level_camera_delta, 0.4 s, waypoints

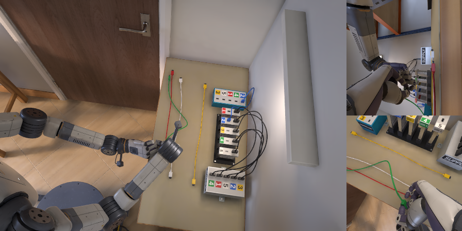R -4 1123 354, -58 70 41, 75 66 -6, 14, tips 20 28 106, 17 68 108, 6 44 68, -10 41 60, -22 40 54. L -9 1120 344, 88 26 40, -48 57 67, 0, tips 15 -37 124, 17 -55 126, 7 -45 62, -10 -43 55, -22 -42 51. Base. Camera 2000, 4 91 40, 100 -4 0

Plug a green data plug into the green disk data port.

R516481488503495494507t494492499i500500500m500500507r500498504l500500503 L501501503499500501500t502478492i503522490m500500500r500500500l500500500 B500500500
